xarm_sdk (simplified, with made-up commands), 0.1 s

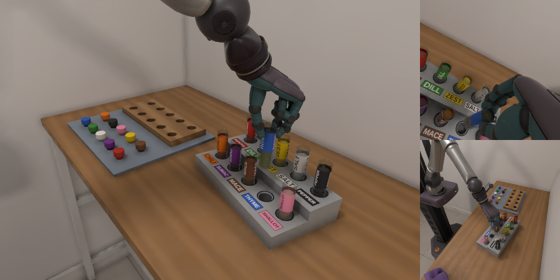R 595 -124 181, -1 0 -100, 96 -30 -1, 18, tips 15 30 125, 24 62 126, 6 63 125, -10 42 56, -22 41 51. Base. Camera 184 -438 435, 57 67 -48, 77 -64 2
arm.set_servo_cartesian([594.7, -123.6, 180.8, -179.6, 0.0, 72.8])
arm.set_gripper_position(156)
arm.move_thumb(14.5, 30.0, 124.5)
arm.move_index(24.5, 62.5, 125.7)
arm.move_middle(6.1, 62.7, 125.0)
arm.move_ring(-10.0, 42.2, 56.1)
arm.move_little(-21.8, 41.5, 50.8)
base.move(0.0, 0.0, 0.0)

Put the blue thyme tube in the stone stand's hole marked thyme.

arm.set_servo_cartesian([593.2, -137.6, 133.0, -179.7, 0.1, 72.4])
arm.set_gripper_position(23)
arm.move_thumb(18.4, 54.0, 116.5)
arm.move_index(21.9, 48.9, 120.9)
arm.move_middle(5.7, 53.1, 121.1)
arm.move_ring(-10.5, 41.7, 56.6)
arm.move_little(-21.3, 41.0, 51.4)
base.move(0.0, -0.1, 0.0)
